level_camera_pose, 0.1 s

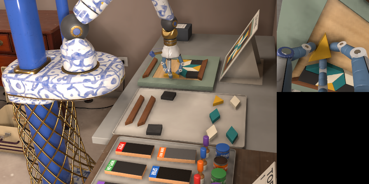R 110 761 1621, 3 100 0, 29 -1 96, 34, tips 0 -25 147, 21 13 147, -22 13 146. Base. Camera 1594, -3 46 88, 100 7 0
R528690655503600500529499596034t500500500i500500500m500500500 B500500500

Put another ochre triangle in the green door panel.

R528689655518598504527491596035
